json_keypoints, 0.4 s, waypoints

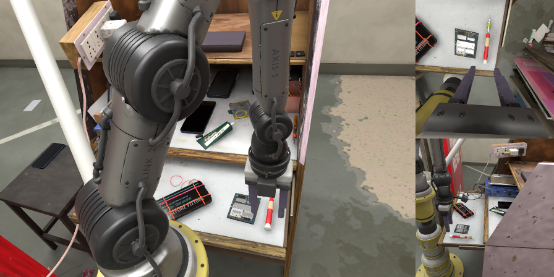R 250 28 82, 1 1 -100, 71 -71 0, 44. Camera 27 -240 598, 30 69 -66, 86 -49 -12
{"arm": {"points": [249.0, 27.0, 201.5, 227.3, 50.3, 81.5, 272.2, 5.3, 81.5]}}

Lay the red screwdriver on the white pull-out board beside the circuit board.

{"arm": {"points": [249.7, 26.8, 227.2, 226.0, 51.3, 107.1, 274.4, 2.7, 107.2]}}
